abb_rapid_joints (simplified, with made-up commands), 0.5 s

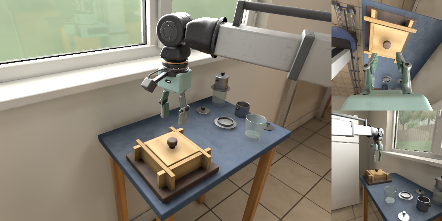R joints 64 95 131 129 0 -95 -79, 357 -646 183, -1 1 -100, 25 -97 -1, 48. Torso joints 620. Base. Camera 695 -236 492, -53 -70 -48, -80 59 2
MoveAbsJ [64.5,94.8,130.6,129.3,-0.3,-95.3,-78.8], v10, fine, tool0;
g_MoveTo 48.1;
Set_torso [620.5];
Set_base [0.0,0.0,0.0];

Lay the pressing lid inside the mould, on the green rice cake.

Stop;
